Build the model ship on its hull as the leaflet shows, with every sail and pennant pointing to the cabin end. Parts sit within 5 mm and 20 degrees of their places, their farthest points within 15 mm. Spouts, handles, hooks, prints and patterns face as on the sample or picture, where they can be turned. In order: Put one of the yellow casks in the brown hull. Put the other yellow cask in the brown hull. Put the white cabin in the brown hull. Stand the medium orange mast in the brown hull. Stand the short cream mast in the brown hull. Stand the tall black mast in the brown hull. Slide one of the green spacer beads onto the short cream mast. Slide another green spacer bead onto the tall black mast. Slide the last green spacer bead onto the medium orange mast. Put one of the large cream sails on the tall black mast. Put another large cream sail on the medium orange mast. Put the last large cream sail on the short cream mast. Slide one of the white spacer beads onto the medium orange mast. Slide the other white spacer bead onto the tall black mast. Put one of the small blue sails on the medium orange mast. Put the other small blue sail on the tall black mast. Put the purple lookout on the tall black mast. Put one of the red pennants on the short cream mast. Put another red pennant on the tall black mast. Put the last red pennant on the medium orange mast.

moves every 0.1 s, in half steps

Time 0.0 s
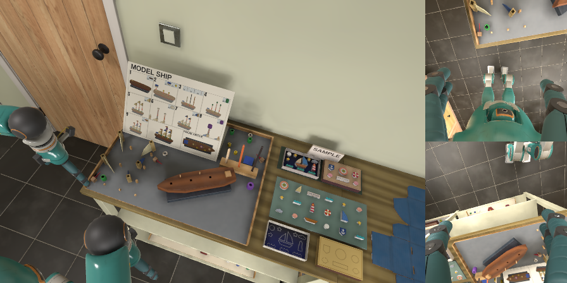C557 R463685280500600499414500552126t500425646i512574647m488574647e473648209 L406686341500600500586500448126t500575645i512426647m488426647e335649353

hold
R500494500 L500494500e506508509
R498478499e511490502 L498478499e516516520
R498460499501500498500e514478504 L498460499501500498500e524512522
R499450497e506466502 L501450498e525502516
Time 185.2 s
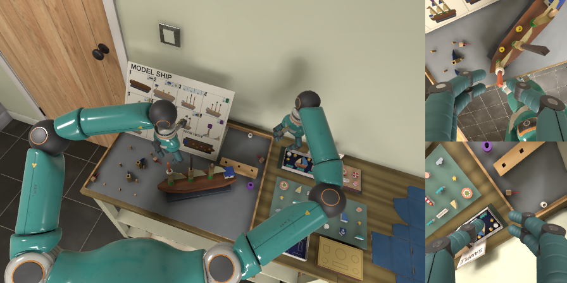C557 R587706387500600501438499579035t500474646i512525647m488525647e589662314 L480693359500600503574502433029t500524645i512477647m488477647e408647345

R457566563506462499500e475508546 L443490566498470499500
R465570565506462499500 L420514560498468499500
R471570567506464499500 L410522544500468500500
R475572567504464498500 L401528531500468500500
R471568570507464497500 L401526524500470500500
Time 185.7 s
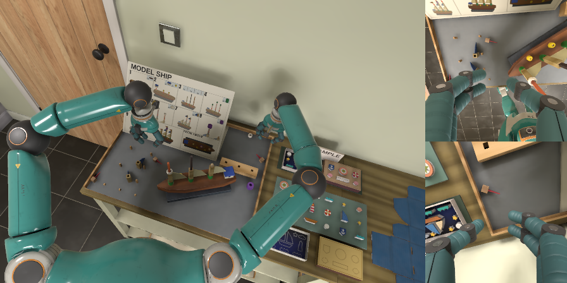C557 R577727406500600505413497550035t500473646i512526647m488525647e581667329 L460692374500600502592501460029t500524645i512477647m488477647e392650345

R469566570507464497500 L400528518500470500500
R467564569507464497500 L400530514500470500500
R468560560507462497500 L400534511498468499500e418518473
R472554551505462496500 L400536507497468501500e424512467
R480542535506464494500 L402538503497470501500
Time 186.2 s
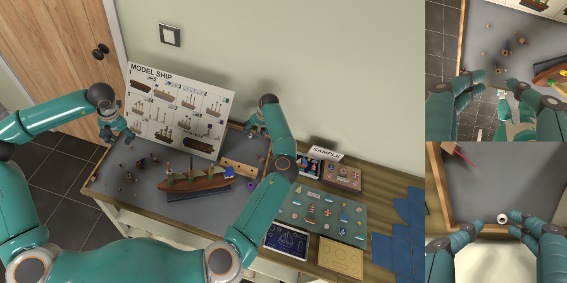C557 R569742422499600509402498521035t500473646i512526647m488525647e568678343 L436700378500600502599500485029t500524645i512477647m488477647e369655339

R488532523506466494500 L405540500500470500500
R496518509504480498500 L414544497500468500500
L427540495497468501500
L446534496497470501500
R500500500500500500500 L464528496500472500500
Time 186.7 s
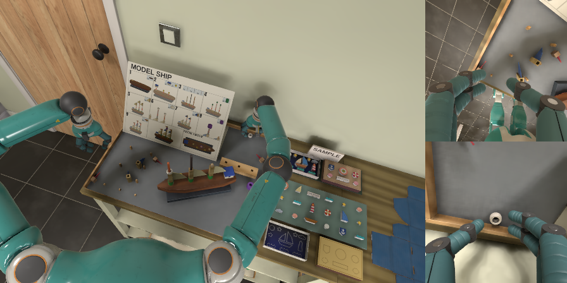C557 R567748426500599512400500502035t500473646i512526647m488525647e566681345 L413711378500600500599500514029t500524645i512477647m488477647e354660331

L482516498500482500500
hold
hold
hold
hold
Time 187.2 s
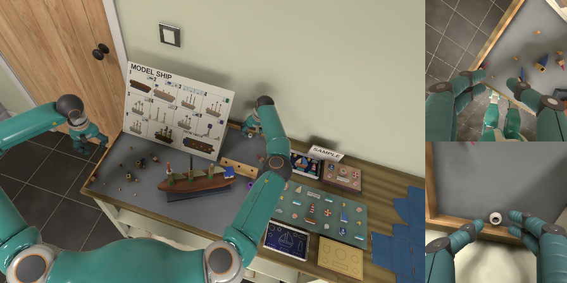C557 R567748426500599512400500502035t500473646i512526647m488525647e566681345 L410714378500600500597500524029t500524645i512477647m488477647e352661330

R500508500
R502516501
R502524501e497506501
R502526501e498506499
R500518500e498502499
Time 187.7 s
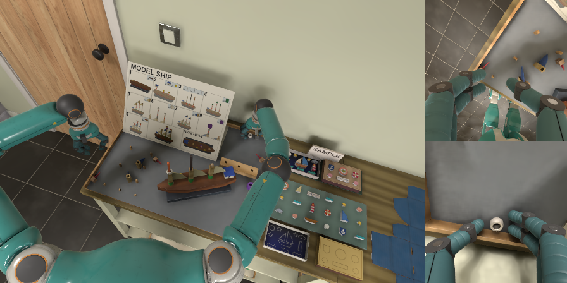C557 R567752426500599512400500502035t500473646i512526647m488525647e566683345 L410714378500600500597500524029t500524645i512477647m488477647e352661330

Re498500499
hold
Rt500504500i500496500m500496500
Rt500505500i500495500m500495500
Rt500505500m500495500
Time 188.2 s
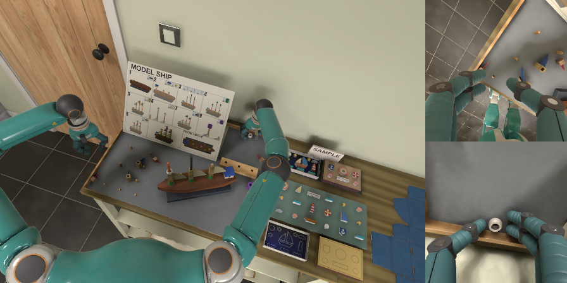C557 R567753426499599512400499502028t500477645i512523647m488522647e565683345 L410714378500600500597500524029t500524645i512477647m488477647e352661330

Rt500505500i500495500m500495500
Rt500505500i500495500m500495500
Rt500505500i500495500m500495500
Rt500505500i500495500m500495500
Rt500505500i500495500m500495500
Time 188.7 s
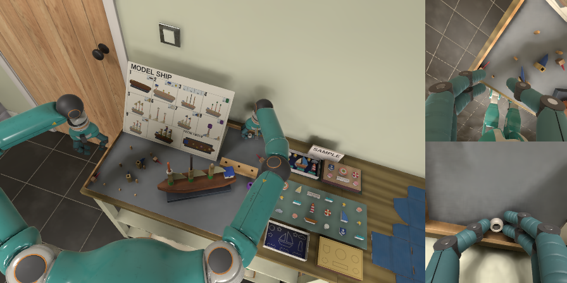C557 R567753426499599512400499502017t500483646i512519647m488516647e565683345 L410714378500600500597500524029t500524645i512477647m488477647e352661330

R503504499501500498500t500499500i500495500m500500499
Ri500495500m500500499
Rt500499499i500495500
Ri500495500
Ri500495500
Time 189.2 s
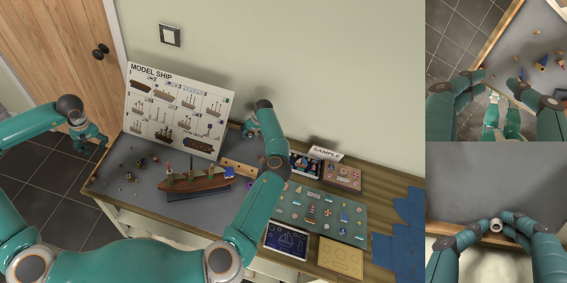C557 R567753426500599513400499502016t500482645i512513646m488517647e566683345 L410713378500600500597500524029t500524645i512477647m488477647e352661330

Ri500495500
Ri500495500
Ri500495500
Ri500495500
Ri500495500
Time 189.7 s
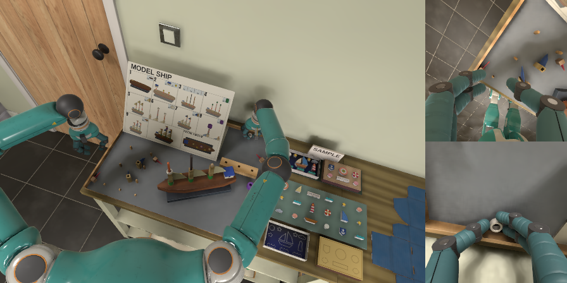C557 R567753426500599513400499502013t500482645i512507646m488517647e566683345 L410713378500600500597500524029t500524645i512477647m488477647e352661330

Rt500503499i500499499m500497499
Rt500507498i500497498m500494498
Rt500511496i500495497m500492497
hold
Rt500505498i500499500m500493498
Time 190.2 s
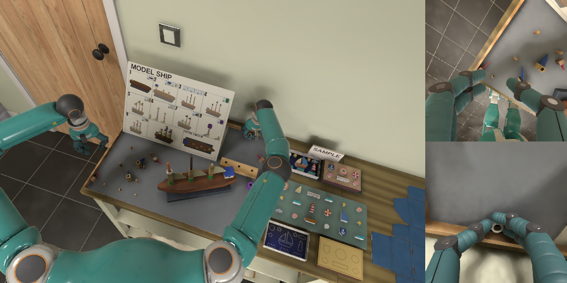C557 R567753426500599512400500502006t500486644i512502644m488517646e566683345 L410714378500600500597500524029t500524645i512477647m488477647e352661330

Ri500502501m500491498
Rt500501500i500504502m500493498
R502498501
R502484501t500503499i500502501
R498464499t500503499m500495498
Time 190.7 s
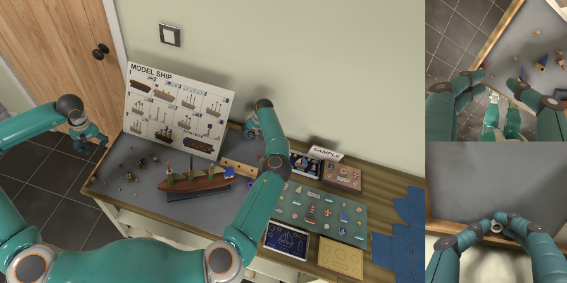C557 R567751426500599512400500502009t500484645i512505645m488516646e566682345 L410714378500600500597500524029t500524645i512477647m488477647e352661330

R496440495
R495420490
R490408479500506500500
R484404466500512500500
R474410452499516502500e529442462
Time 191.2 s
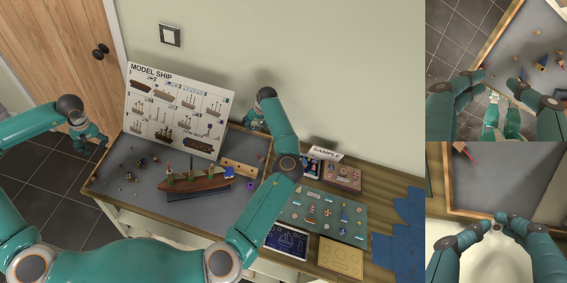C557 R564729421501599513400500508009t500484645i512505645m488516646e570671340 L410714378500600500597500524029t500524645i512477647m488477647e352661330

R467418441497516501500
R458430432498516499500m500494498
R453438429500514500500t500505498i500499500
R447446427499514502500t500506498m500493498
R439450429499516502500t500507497i500498499m500492497
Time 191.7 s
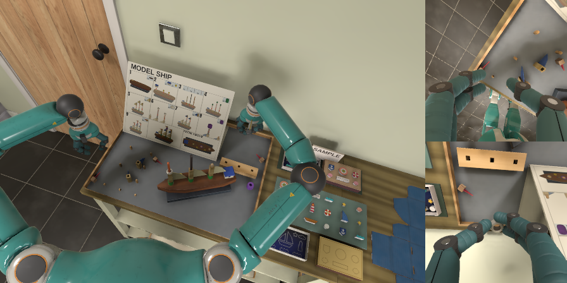C557 R552711403503599513402500522008t500485645i512505645m488516646e579660327 L410713378500600500597500524029t500524645i512477647m488477647e352661330

R431452434497516501500t500508497i500497499m500491497e504468476
R429454437497516501500t500508497m500490497
R425454439499516502500t500506498i500499500
R423456443499516502500t500505498i500502501m500491497
R420454443499514502500t500504499i500503501
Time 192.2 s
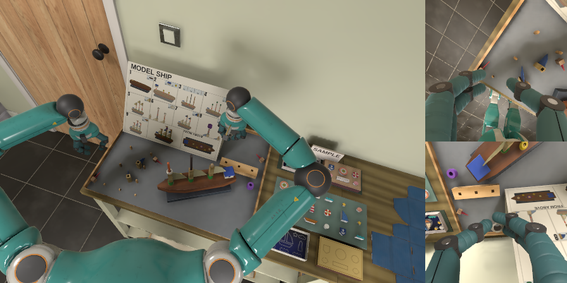C557 R532698386504599512407500536007t500486644i512503645m488517647e578653324 L410713378500600500597500524029t500524645i512477647m488477647e352661330

R420456443497516501500t500501500i500504502m500493498
R420454443499516502500t500503499i500502501e470464506
R424454444500516500500t500502499m500494498e467460503
R433456442500516500500
R442464446499514502500
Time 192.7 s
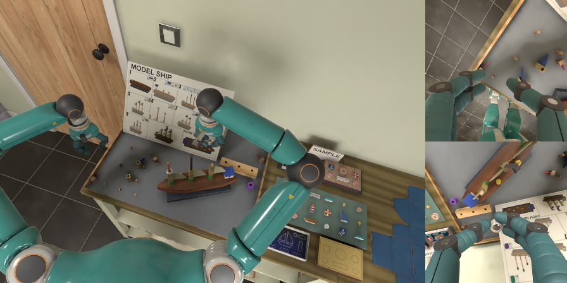C557 R512686371506599512413499549009t500484645i512505646m488516646e570644325 L410714378500600500597500524029t500524645i512477647m488477647e352661330

R459474457499508502500t500504499i500498499
R476484468
R489492483
R496498495
hold
hold
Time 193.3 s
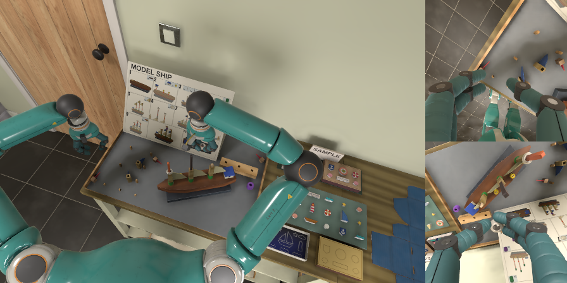C557 R507683366506599511414499551009t500484645i512504645m488516646e568641325 L410714378500600500597500524029t500524645i512477647m488477647e352661330

R492500495
R483502486
R472504477499500502500i500501500m500494498
R467504474
R469504478497500501500
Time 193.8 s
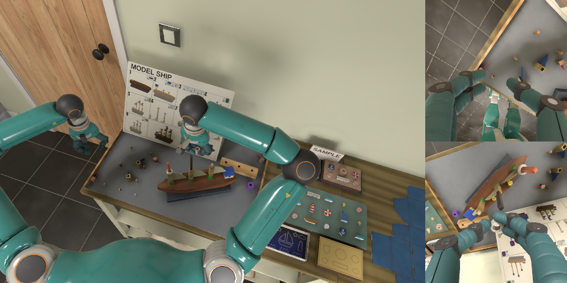C557 R501684362505599510414499551009t500484645i512504645m488516646e565639326 L410713378500600500597500524029t500524645i512477647m488477647e352661330

R478504483
R489506491e494492498
R497506498
R500506500
R500508500
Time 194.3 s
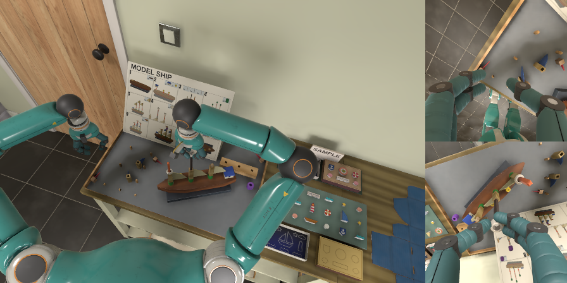C557 R498685359505599509414499551009t500484645i512505645m488516646e564638326 L410713378500600500597500524029t500524645i512477647m488477647e352661330

R500506500
R500506500
R500512500
R500516500
hold
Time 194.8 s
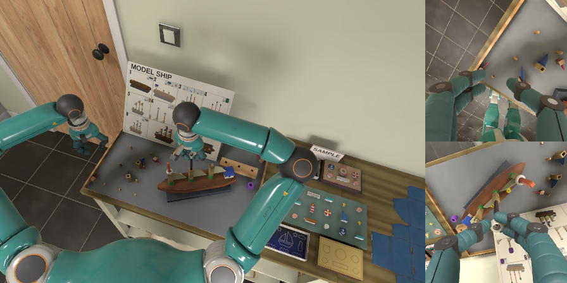C557 R498688359505599509414499551009t500484645i512505645m488516646e564639326 L410714378500600500597500524029t500524645i512477647m488477647e352661330

R502504501
hold
R500500500
R500502500t500506498i500499500m500492498
R500510500t500507497i500498500m500491497
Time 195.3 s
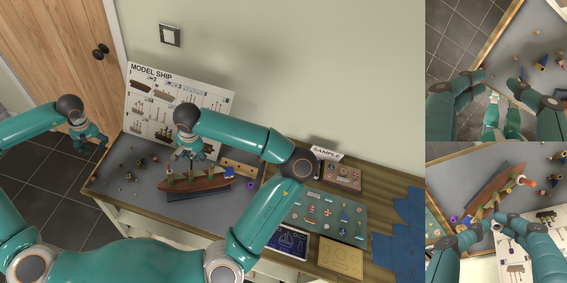C557 R498689359505599509414499551009t500485645i512505645m488516646e564639327 L410713378500600500597500524029t500524645i512477647m488477647e352661330

R500520500t500504499i500501501m500493498
R500532500
R500546500
R500558500t500504498
R499564502e503516509
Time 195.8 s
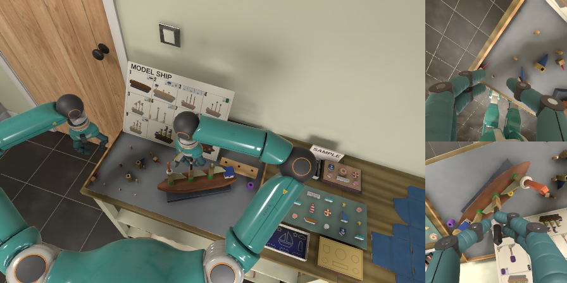C557 R498699359505599509414500551009t500484645i512505646m488516647e565643329 L410713378500600500597500524029t500524645i512477647m488477647e352661330

R499560502e502514508
R500552500e502514508
R500538500t500505498i500499499
R500524500t500504499
R500512500
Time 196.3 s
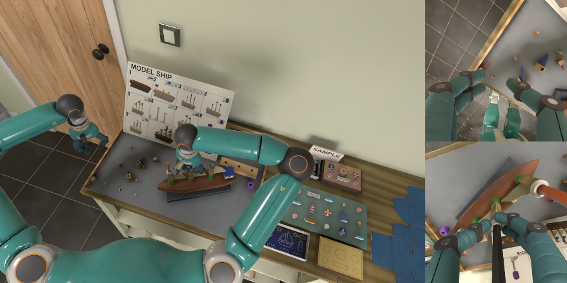C557 R498711359505599509414499551009t500485645i512505646m488516647e566646331 L410713378500600500597500524029t500524645i512477647m488477647e352661330

Ri500501501
Rt500505498i500501500
Rt500506498i500499500m500492497
Rt500505498m500494497
Rt500501499i500499500m500498499
Rt500499500i500501500m500501500
Rt500497500i500503500m500502500
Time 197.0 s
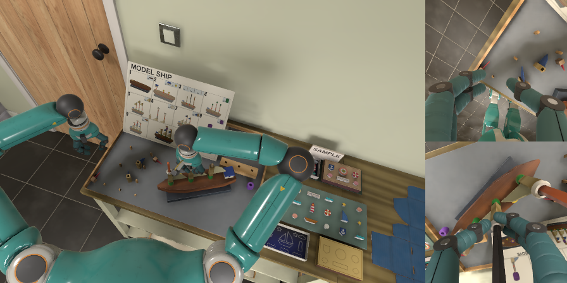C557 R498711359505599509414499551009t500484645i512504646m488517646e566646331 L410714378500600500597500524029t500524645i512477647m488477647e352661330

Rt500496500i500505500m500503500
Rt500495500i500506500m500504500
Rt500490501i500518501m500509501
Rt500494501m500506500
Rt500496500
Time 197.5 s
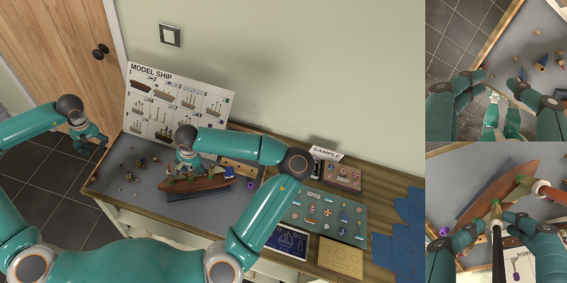C557 R498711359505599509414499551030t500475646i512519646m488524647e566646331 L410713378500600500597500524029t500524645i512477647m488477647e352661330

Rt500499500i500506500
hold
hold
R500482500 L511502502500504500500
R500460500 L524506504500510500500
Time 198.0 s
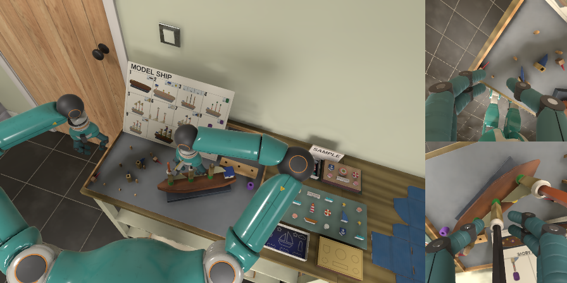C557 R498711359505599509414500551034t500474645i512525646m488525646e566646330 L410714378500600500597500524029t500524645i512477647m488477647e352661330

R501436503 L539524506500514500500
R501418503 L551542509500514500500e531504530
R503402507 L561558509500514500500e538512537
R510398511 L571562508502512501500t500499500i500501500m500501500
R534420525499504502500e505484482 L577566507500512500500
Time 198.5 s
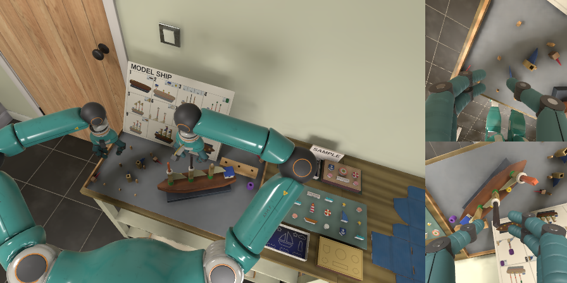C557 R499688361505599509414499551034t500474645i512525646m488525646e565640327 L425725380500600500599501511029t500524645i512478647m488477647e362664339

R564448537499510502500e523498479 L578560505501514498500
R589480539497512501500e542516475 L572554506500512500500
R602500533497510501500e553528473 L563546505500512500500
R609506527499510502500e557532468 L546534506501514498500
R609504523499510502500e552532467 L530524505501512498500
